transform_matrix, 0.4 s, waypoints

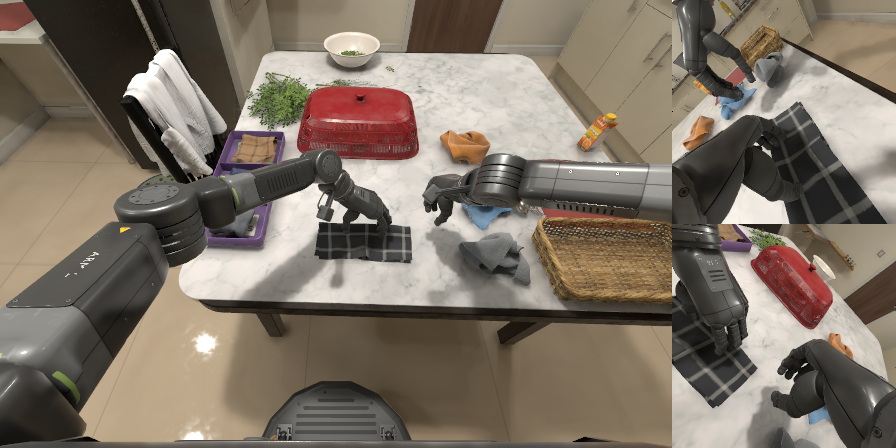R 507 -229 106, -4 -1 -100, 98 20 -4, 26, tips 15 27 124, 21 67 125, 4 68 125, -13 68 122, -28 70 110. L 510 -71 34, 0 0 -100, 6 100 0, 68, tips 15 -4 125, 21 -89 126, 4 -86 125, -13 -87 122, -27 -86 110. Base. Head 0 52. Camera 79 -2 642, 60 0 -80, 0 -100 0
right matrix: -0.198 0.980 -0.036 0.507 0.980 0.198 -0.012 -0.229 -0.005 -0.038 -0.999 0.106; gripper: 0.026; thumb: 0.015 0.027 0.124; index: 0.021 0.067 0.125; middle: 0.004 0.068 0.125; ring: -0.013 0.068 0.122; little: -0.028 0.070 0.110
left matrix: -0.998 0.059 -0.002 0.510 0.059 0.998 -0.002 -0.071 0.002 -0.002 -1.000 0.034; gripper: 0.068; thumb: 0.015 -0.004 0.125; index: 0.021 -0.089 0.126; middle: 0.004 -0.086 0.125; ring: -0.013 -0.087 0.122; little: -0.027 -0.086 0.110
base: 0.000 0.000 0.000
head: 0.001 0.906

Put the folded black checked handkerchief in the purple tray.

right matrix: -0.198 0.980 -0.036 0.506 0.980 0.198 -0.012 -0.229 -0.005 -0.037 -0.999 0.106; gripper: 0.025; thumb: 0.015 0.028 0.124; middle: 0.004 0.067 0.125; ring: -0.013 0.067 0.121
left matrix: -0.998 0.060 -0.003 0.512 0.060 0.998 -0.002 -0.073 0.002 -0.002 -1.000 0.028; gripper: 0.064; thumb: 0.015 -0.009 0.125; index: 0.021 -0.087 0.126; middle: 0.004 -0.084 0.125; little: -0.027 -0.088 0.109
base: 0.001 0.000 0.000
head: -0.001 0.904
